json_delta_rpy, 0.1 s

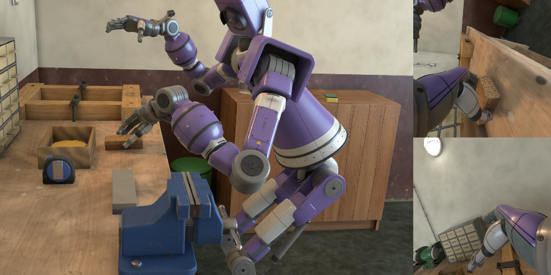R 500 -241 312, 37 86 -35, 89 -22 41, 96, tips 15 -12 123, 21 106 124, 4 106 125, -13 107 122. L 494 127 23, 69 0 -73, 0 100 0, 57, tips 15 -11 124, 21 -82 125, 4 -82 125, -13 -78 121. Camera 484 1456 438, -16 -94 -29, -99 16 5

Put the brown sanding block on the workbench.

{"left": {"position": {"x": 0.1, "y": 0.0, "z": -0.6}, "grip": 0.43}}
